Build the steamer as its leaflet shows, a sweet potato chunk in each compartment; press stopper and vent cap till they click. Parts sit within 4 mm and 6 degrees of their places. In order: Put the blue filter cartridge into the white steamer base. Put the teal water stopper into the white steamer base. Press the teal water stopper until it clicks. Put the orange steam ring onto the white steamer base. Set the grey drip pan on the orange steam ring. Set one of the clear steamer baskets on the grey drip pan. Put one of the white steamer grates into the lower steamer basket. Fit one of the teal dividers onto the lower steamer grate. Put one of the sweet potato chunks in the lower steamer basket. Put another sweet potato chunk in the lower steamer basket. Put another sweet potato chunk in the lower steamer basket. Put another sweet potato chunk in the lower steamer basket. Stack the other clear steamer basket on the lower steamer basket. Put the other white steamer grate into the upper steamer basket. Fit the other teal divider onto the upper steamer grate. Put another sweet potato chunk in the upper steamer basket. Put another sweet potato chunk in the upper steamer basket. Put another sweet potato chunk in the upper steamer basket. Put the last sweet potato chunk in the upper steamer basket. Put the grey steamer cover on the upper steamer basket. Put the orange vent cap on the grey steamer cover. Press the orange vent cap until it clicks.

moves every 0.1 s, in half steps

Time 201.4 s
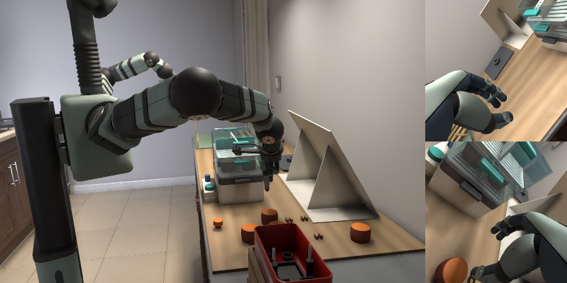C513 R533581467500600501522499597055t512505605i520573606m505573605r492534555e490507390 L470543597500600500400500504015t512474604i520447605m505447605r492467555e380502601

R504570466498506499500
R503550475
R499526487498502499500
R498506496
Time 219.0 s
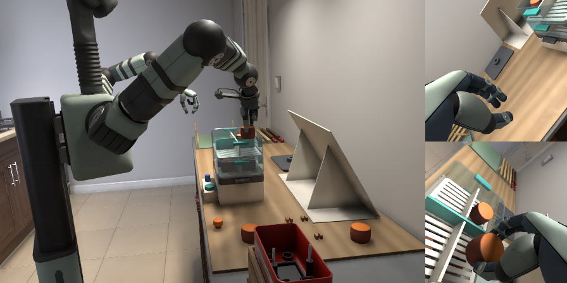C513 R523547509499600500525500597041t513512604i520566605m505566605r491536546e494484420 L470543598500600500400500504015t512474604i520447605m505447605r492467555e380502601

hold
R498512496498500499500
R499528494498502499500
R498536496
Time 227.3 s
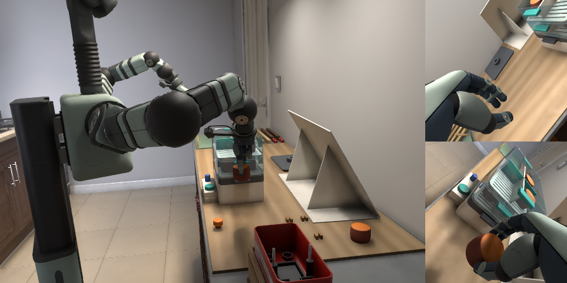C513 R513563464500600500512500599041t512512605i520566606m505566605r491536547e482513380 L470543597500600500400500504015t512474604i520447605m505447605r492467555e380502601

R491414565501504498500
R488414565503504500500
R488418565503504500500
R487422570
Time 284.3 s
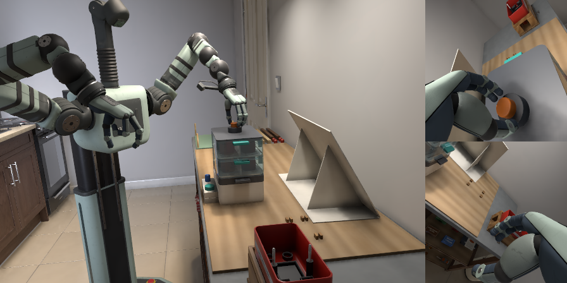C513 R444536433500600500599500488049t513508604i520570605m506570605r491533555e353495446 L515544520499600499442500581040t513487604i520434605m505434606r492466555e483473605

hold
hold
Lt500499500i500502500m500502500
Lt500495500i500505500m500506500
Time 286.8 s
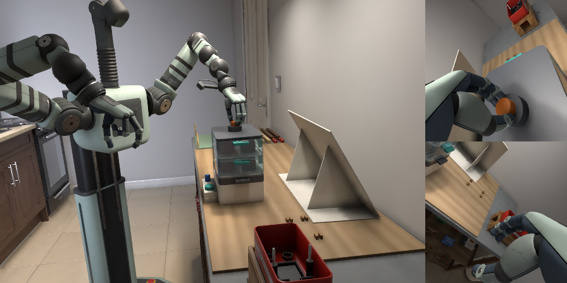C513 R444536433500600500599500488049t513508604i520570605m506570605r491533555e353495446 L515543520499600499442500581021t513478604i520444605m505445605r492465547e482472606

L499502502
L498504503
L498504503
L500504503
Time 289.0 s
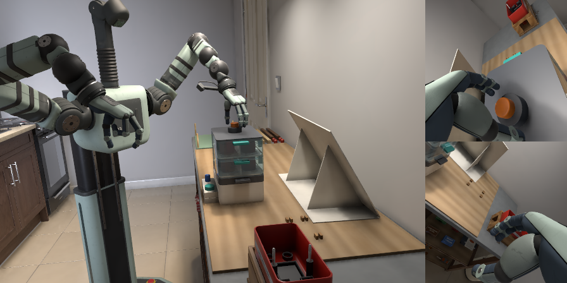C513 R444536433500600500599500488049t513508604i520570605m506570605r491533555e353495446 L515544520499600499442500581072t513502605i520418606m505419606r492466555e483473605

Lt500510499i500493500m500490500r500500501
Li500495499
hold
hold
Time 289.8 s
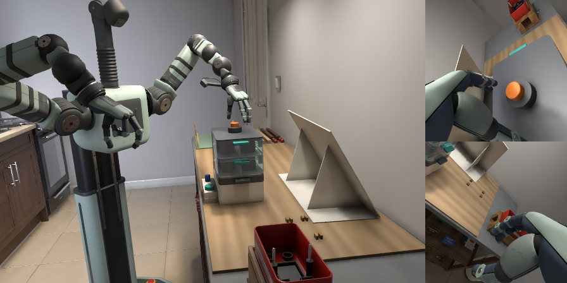C513 R443536433500600500599500488049t513508604i520570605m506570605r491533555e353495446 L519541529499600499443500582080t512510603i520411604m505411606r492466556e482474612

L535484589e511544581
L536488590500504500500e519562580
L538488591e520570576
L536490590501502498500e515570565
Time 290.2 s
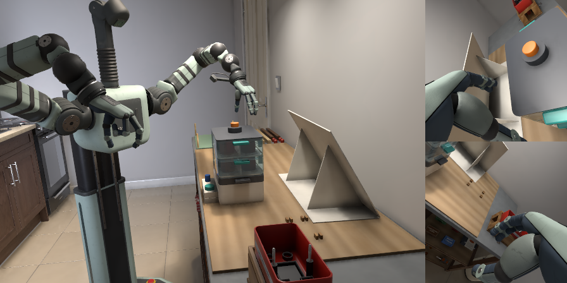C513 R444536434500600499599500488049t513508604i520570605m506570605r491533555e353495446 L527538549499600499444500583080t512510603i520411604m505410606r492466556e485487631

L536488587501502498500e512568553
L536488590501504498500e510566541
L536488590e507558532
L536488590e500540524
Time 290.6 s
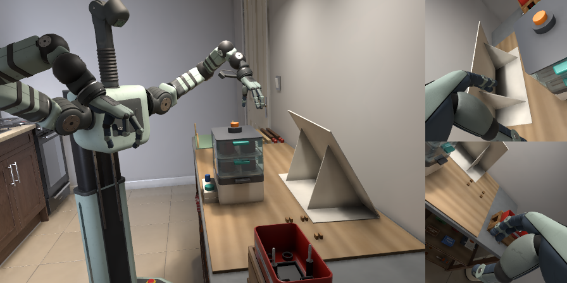C513 R444536434500600500599500488049t513508604i520570605m506570605r491533555e353495446 L536536570500600499446501584080t512510603i520411604m505410606r492466556e487502642

L536488590501502498500
L536488587
L531490576503502500500
L523492561
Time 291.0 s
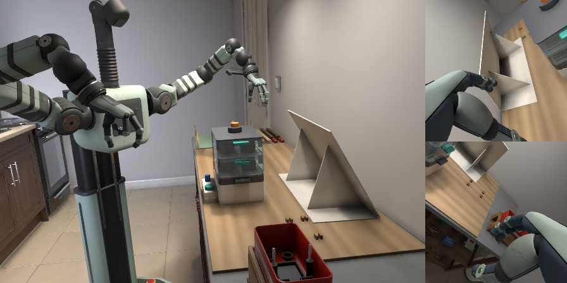C513 R444536434500600499599500488049t513508604i520570605m506570605r491533555e353495446 L543535588500600499448500585080t512510603i520411604m505410606r492466556e485506645

L515494538
L506496516500500500500
hold
hold
hold
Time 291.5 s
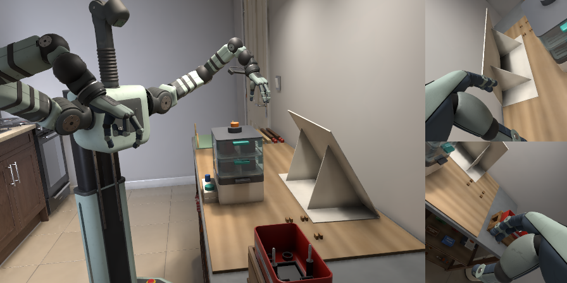C513 R444536434500600499599500488049t513508604i520570605m506570605r491533555e353495446 L545534591500600499448500585080t512510603i520411604m505410606r492466556e485506646

hold
L496498499
L497496498
L497496498
hold
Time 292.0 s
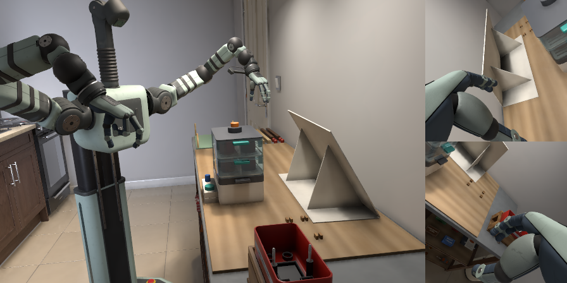C513 R444536434500600499599500488049t513508604i520570605m506570605r491533555e353495446 L545534591500600500448500585080t512510603i520411604m505410606r492466556e485506645

hold
hold
hold
hold
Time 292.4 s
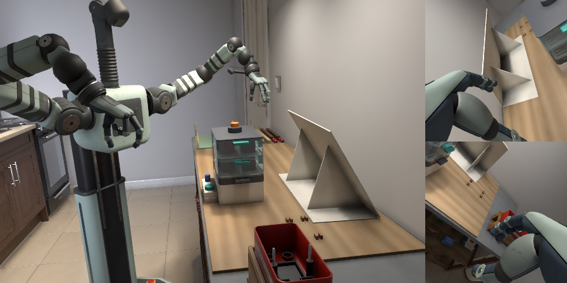C513 R444536434500600499599500488049t513508604i520570605m506570605r491533555e353495446 L544534591500600500448500585080t512510603i520411604m505410606r492466556e485506645

hold
hold
hold
hold
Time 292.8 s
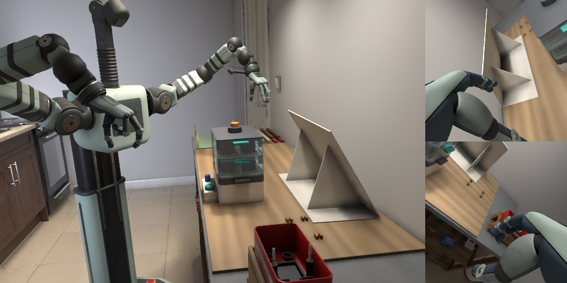C513 R444536434500600499599500488049t513508604i520570605m506570605r491533555e353495446 L544534591500600499448500585080t512510603i520411604m505410606r492466556e485506646

done
